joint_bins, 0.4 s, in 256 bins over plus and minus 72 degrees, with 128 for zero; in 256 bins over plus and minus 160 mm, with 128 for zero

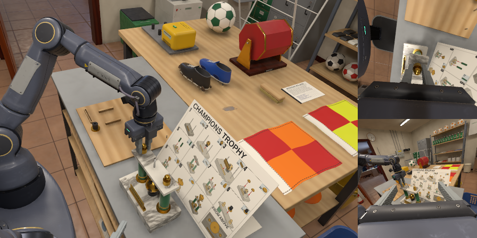R joints 19 -18 -45 120 58 92 64, 284 -344 357, 75 66 -7, 65 -75 -12, 110. L joints -6 39 39 90 141 -78 156, 440 16 195, 0 0 -100, 99 17 0, 23. Torso joints 540. Base. Camera 155 -562 876, 44 62 -65, 86 -50 10

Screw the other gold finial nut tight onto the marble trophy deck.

128 128 128 128 128 128 128 255 132 130 134 128 125 126 108 0 127 128 128 128
